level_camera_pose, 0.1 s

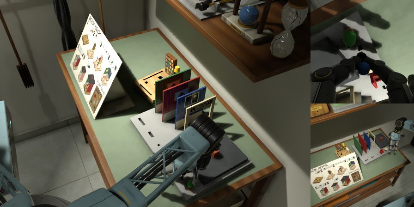R 102 890 555, -12 97 21, -99 -12 -2, 2, tips 0 -14 176, 30 111 167, 0 12 178, -30 111 167. Base. Camera 973, 0 71 70, 100 0 0
R525722389488597521401488498002t500500500i500500500m500500500r500500500 B500500500

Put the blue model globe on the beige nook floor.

R524714395491597522400492498000t500503498m500494497
